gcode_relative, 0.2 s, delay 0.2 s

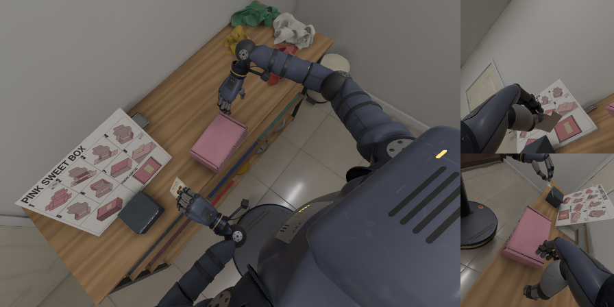R 576 -189 1004, 2 -15 -99, -12 98 -15, 70, tips 15 4 124, 21 89 125, 4 89 125, -13 90 122, -28 92 108. L 406 177 1019, 86 24 -45, -43 -12 -89, 0, tips 15 -43 124, 21 -53 125, 4 -52 125, -12 -50 121, -28 -50 110. Base. Camera 182 123 1749, 30 -20 -93, -63 -77 -4

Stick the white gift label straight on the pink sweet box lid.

T1 G91 G1 X0.0 Y0.0 Z0.0 A0.0 B0.0 C0.0 S69.4
T2 G91 G1 X13.9 Y-43.0 Z3.0 A0.1 B-1.1 C0.3 S0.0
